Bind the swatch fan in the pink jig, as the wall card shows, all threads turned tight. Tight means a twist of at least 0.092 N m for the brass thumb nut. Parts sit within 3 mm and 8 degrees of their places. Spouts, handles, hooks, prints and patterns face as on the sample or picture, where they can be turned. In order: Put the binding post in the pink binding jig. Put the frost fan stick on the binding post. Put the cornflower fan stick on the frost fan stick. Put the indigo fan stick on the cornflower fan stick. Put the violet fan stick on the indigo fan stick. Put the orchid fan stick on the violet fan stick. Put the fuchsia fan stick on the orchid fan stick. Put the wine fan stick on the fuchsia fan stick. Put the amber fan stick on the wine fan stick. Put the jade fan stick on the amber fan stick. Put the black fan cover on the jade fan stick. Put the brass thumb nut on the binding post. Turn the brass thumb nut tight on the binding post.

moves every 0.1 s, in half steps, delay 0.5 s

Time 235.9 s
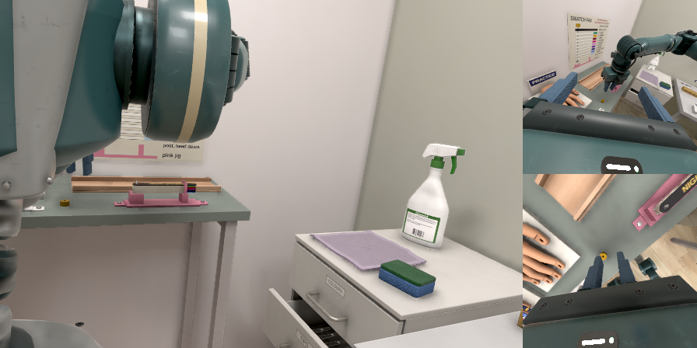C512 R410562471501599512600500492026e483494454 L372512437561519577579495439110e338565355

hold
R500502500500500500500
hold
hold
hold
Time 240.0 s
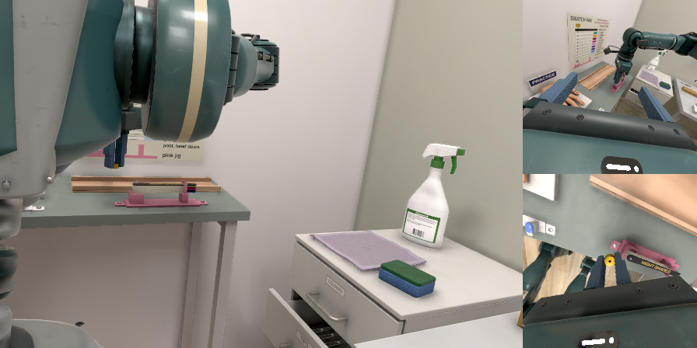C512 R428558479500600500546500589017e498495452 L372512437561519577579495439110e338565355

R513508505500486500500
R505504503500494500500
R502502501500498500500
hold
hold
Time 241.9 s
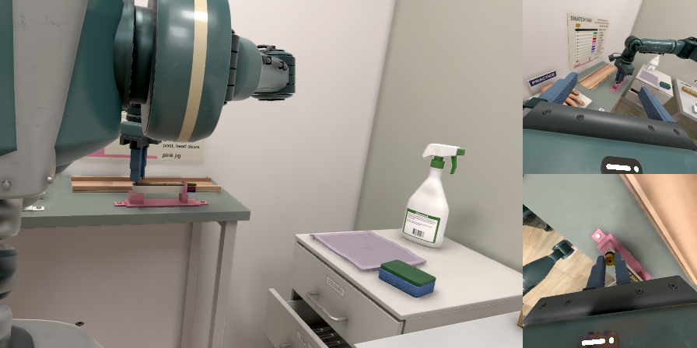C512 R438565483500600500508500600017e505499450 L372512437561519577579495439110e338565355

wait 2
R500502500500532500500
R500502500500568500500
R500502500500590500500
R500502500498598499500e500494500
R500502500498602499500
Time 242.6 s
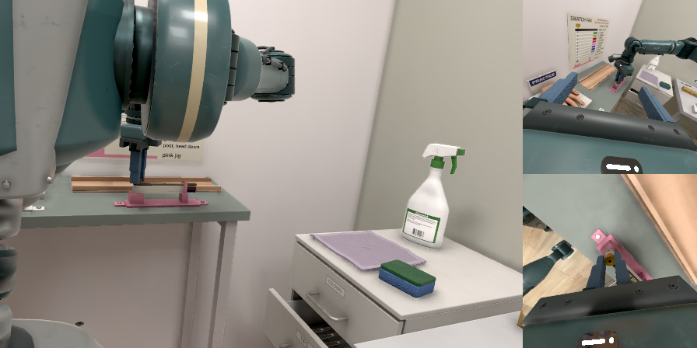C512 R438566483500600500508500600017e505499450 L372512437561519577579495439110e338565355

R500502500500602500500
R500502500500602500500
R500502500498602499500
R500502500498602499500
R500502500498602499500
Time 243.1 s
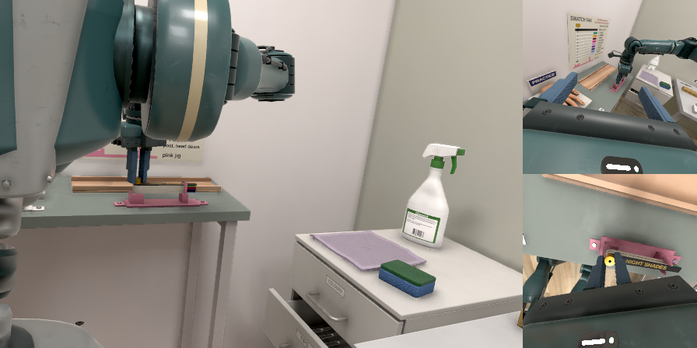C512 R438566483500600500570500571017e505499450 L372512437561519577579495439110e338565355

R500502500500602500500
R500502500501604498500e500496500
R500500500498604499500
R500500500498600499500
R500502500500592500500
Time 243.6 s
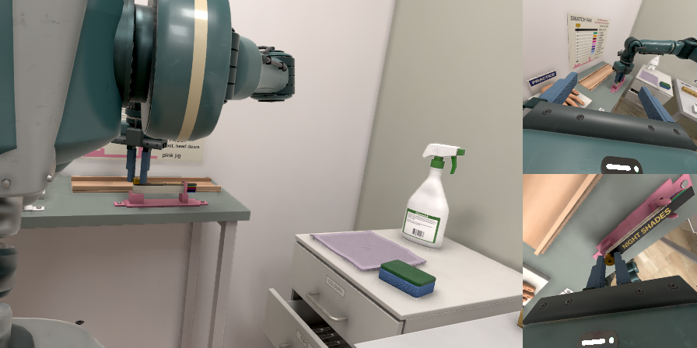C512 R438566483500600500599500485017e505499450 L372512437561519577579495439110e339565355

R501500498500582500500
R500500500498550499500
R500500500498518499500
hold
hold
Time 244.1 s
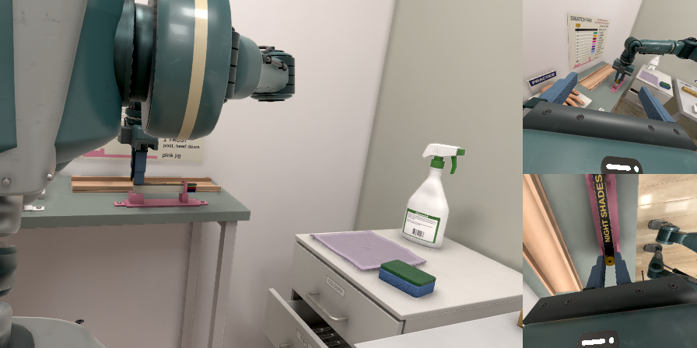C512 R438566483500600500546500411017e505499450 L372512437561519577579495439110e339565354

R500502500500500500510
R500502500500500500506
hold
hold
R500498500500494500500
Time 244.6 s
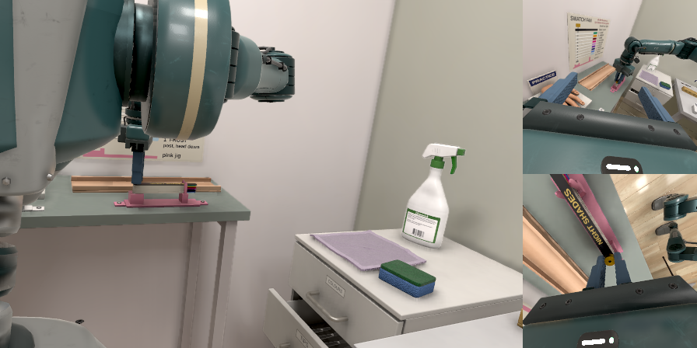C512 R438566483500600500517500401017e505499450 L372512437561519577579495439110e339565354

R500498500500462500500
R500500500500428500500e500496500
R500500500500404500500
R500500500501394503500
R500500500501390503500
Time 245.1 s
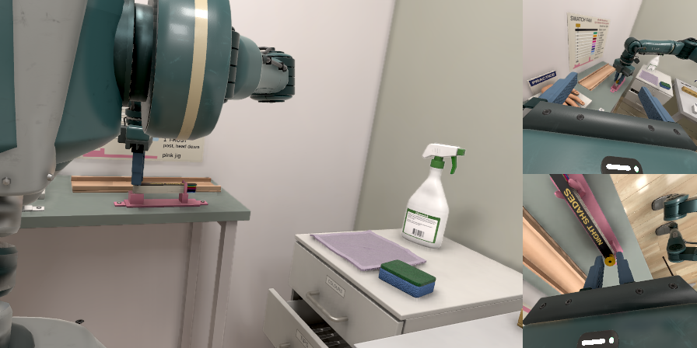C512 R438566483500600500517500402023e505499450 L372512437561519577579495439110e339565354

R502500501500388500500
R500500500500388500500e500494500
R500500500502388501500
R500500500502388501500
R500500500500388500500
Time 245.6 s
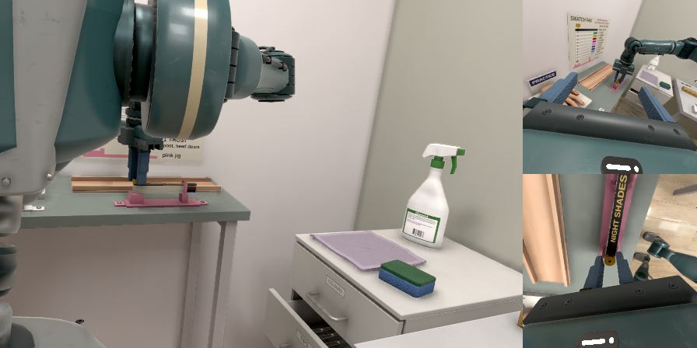C512 R438566483500600500580500441023e505499450 L372512437561519577579495439110e339565354

R500500500500388500500
R500500500502388501500
R500500500501388503500e499494502
R500500500499388502500
R500500500500388500500
